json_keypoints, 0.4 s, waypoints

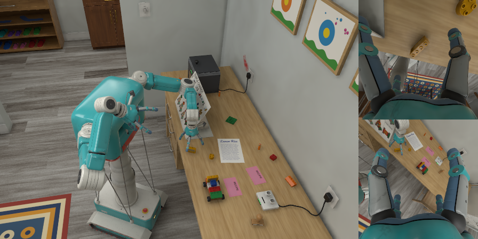R 315 -181 533, 51 55 -67, 62 -77 -16, 126, tips 0 -73 123, 72 0 123, 0 72 123, -72 0 123. L 433 172 97, 1 0 -100, 100 4 1, 126, tips 0 74 123, 95 0 109, 0 -72 124, -96 0 109. Base. Camera 787 -1057 1412, -25 70 -67, 94 34 1
{"right": {"points": [253.8, -246.6, 612.9, 269.8, -124.8, 544.7, 359.9, -237.3, 521.3], "thumb": [0.0, -72.6, 123.2], "index": [72.4, 0.0, 123.3], "middle": [0.0, 72.4, 123.3], "ring": [-72.4, 0.0, 123.3]}, "left": {"points": [432.8, 171.4, 217.1, 506.5, 174.4, 97.5, 360.5, 169.3, 96.6], "thumb": [0.0, 73.5, 122.8], "index": [95.2, 0.0, 109.1], "middle": [0.0, -72.3, 123.6], "ring": [-95.7, 0.0, 109.0]}, "base": [0.0, 0.0, 0.000]}

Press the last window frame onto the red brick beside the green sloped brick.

{"right": {"points": [253.8, -246.6, 612.8, 269.8, -124.8, 544.7, 360.0, -237.3, 521.3], "ring": [-72.3, 0.0, 123.3]}, "left": {"points": [436.1, 171.1, 191.1, 505.4, 173.2, 71.1, 366.8, 166.7, 71.2], "thumb": [0.0, 66.1, 123.2], "index": [96.0, 0.0, 108.3], "middle": [0.0, -65.3, 122.6], "ring": [-95.8, 0.0, 108.0]}, "base": [0.2, 0.0, 0.000]}
